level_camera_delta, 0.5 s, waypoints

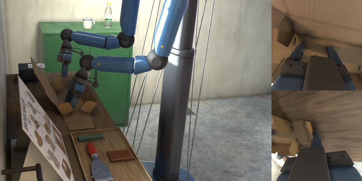R -354 659 1833, -3 96 -29, -32 27 91, 0. L -273 689 1518, -36 92 -13, -33 0 94, 80. Base. Camera 708, 2 37 93, 100 -6 0

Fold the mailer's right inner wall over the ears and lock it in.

R507495469473499492540 L500513500501501499501 B500500500
